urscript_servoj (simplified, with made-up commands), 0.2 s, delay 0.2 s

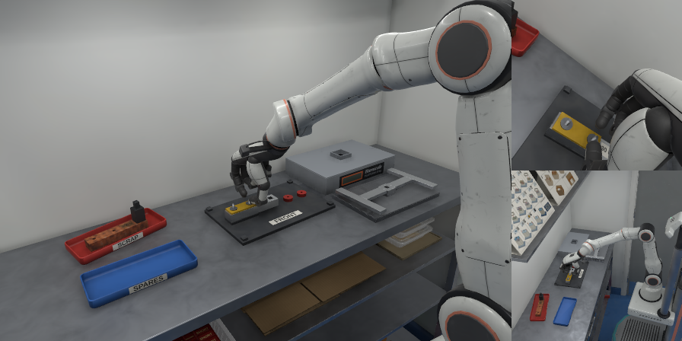R joints -6 8 112 1 24 -14, 662 97 58, 4 2 -100, 99 16 4, 10, tips 24 44 155, 25 90 156, 9 62 105, -14 57 93, -30 55 83. Torso joints 368. Base. Camera -151 450 531, 83 -38 -40, -43 -90 -3
servoj([-0.1070, 0.1441, 1.9469, 0.0091, 0.4230, -0.2461])
rq_move(236)
set_thumb([0.024, 0.044, 0.155])
set_index([0.025, 0.090, 0.156])
set_middle([0.009, 0.062, 0.105])
set_ring([-0.014, 0.057, 0.093])
set_little([-0.030, 0.055, 0.083])
set_torso([0.368])
set_base([0.000, 0.000, 0.0000])

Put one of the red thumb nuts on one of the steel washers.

servoj([-0.0318, 0.1391, 1.8984, 0.1673, 0.5136, -0.5390])
rq_move(215)
set_thumb([0.023, 0.036, 0.155])
set_index([0.024, 0.097, 0.156])
set_middle([0.009, 0.062, 0.106])
set_ring([-0.014, 0.057, 0.094])
set_little([-0.030, 0.055, 0.084])
set_base([0.000, 0.000, -0.0002])
